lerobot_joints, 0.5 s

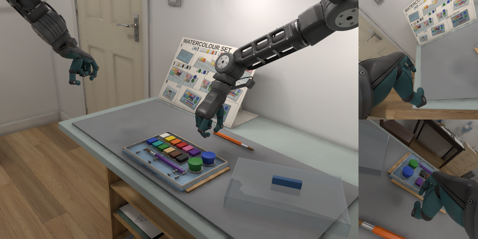R joints 48 28 -105 86 87 -56 -96, 271 -78 56, 8 -6 -99, -87 49 -10, 10, tips 18 29 107, 17 65 108, 7 44 74, -10 40 65. L joints -9 93 -61 128 -29 -34 108, 256 362 175, 0 0 -100, -99 15 0, 31, tips 16 -15 107, 16 -79 108, 6 -43 74, -10 -40 66. Torso joints 557. Base. Camera -618 -257 507, 87 28 -41, 32 -95 3
{"right_j1.pos": 48.4, "right_j2.pos": 28.2, "right_j3.pos": -105.0, "right_j4.pos": 86.3, "right_j5.pos": 86.7, "right_j6.pos": -56.1, "right_j7.pos": -95.9, "right_grip.pos": 11, "right_thumb_x.pos": 17.6, "right_thumb_y.pos": 28.9, "right_thumb_z.pos": 106.6, "right_index_x.pos": 17.4, "right_index_y.pos": 65.0, "right_index_z.pos": 108.0, "right_middle_x.pos": 6.7, "right_middle_y.pos": 43.6, "right_middle_z.pos": 74.0, "right_ring_x.pos": -9.9, "right_ring_y.pos": 40.0, "right_ring_z.pos": 65.5, "left_j1.pos": -8.7, "left_j2.pos": 92.6, "left_j3.pos": -60.8, "left_j4.pos": 128.1, "left_j5.pos": -29.2, "left_j6.pos": -34.5, "left_j7.pos": 107.9, "left_grip.pos": 32, "left_thumb_x.pos": 15.6, "left_thumb_y.pos": -15.0, "left_thumb_z.pos": 107.2, "left_index_x.pos": 15.8, "left_index_y.pos": -78.8, "left_index_z.pos": 107.6, "left_middle_x.pos": 6.1, "left_middle_y.pos": -43.1, "left_middle_z.pos": 73.6, "left_ring_x.pos": -9.8, "left_ring_y.pos": -40.1, "left_ring_z.pos": 65.7, "t1.pos": 556.8, "forward.pos": 0.0, "left.pos": 0.0, "turn_left.pos": 0.0}

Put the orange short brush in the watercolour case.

{"right_j1.pos": 46.7, "right_j2.pos": 25.3, "right_j3.pos": -97.8, "right_j4.pos": 65.1, "right_j5.pos": 100.6, "right_j6.pos": -64.6, "right_j7.pos": -120.2, "right_grip.pos": 11, "right_thumb_x.pos": 18.0, "right_thumb_y.pos": 29.5, "right_thumb_z.pos": 106.8, "right_index_x.pos": 17.2, "right_index_y.pos": 65.1, "right_index_z.pos": 107.8, "right_middle_x.pos": 6.7, "right_middle_y.pos": 43.7, "right_middle_z.pos": 74.1, "right_ring_x.pos": -9.9, "right_ring_y.pos": 39.7, "right_ring_z.pos": 64.8, "left_j1.pos": -8.7, "left_j2.pos": 92.7, "left_j3.pos": -60.8, "left_j4.pos": 128.2, "left_j5.pos": -29.2, "left_j6.pos": -34.5, "left_j7.pos": 107.9, "left_grip.pos": 33, "left_thumb_x.pos": 15.6, "left_thumb_y.pos": -15.1, "left_thumb_z.pos": 107.2, "left_index_x.pos": 15.5, "left_index_y.pos": -78.9, "left_index_z.pos": 107.6, "left_middle_x.pos": 6.1, "left_middle_y.pos": -43.2, "left_middle_z.pos": 73.1, "left_ring_x.pos": -9.8, "left_ring_y.pos": -40.1, "left_ring_z.pos": 65.8, "t1.pos": 556.6, "forward.pos": 0.0, "left.pos": 0.1, "turn_left.pos": 0.0}
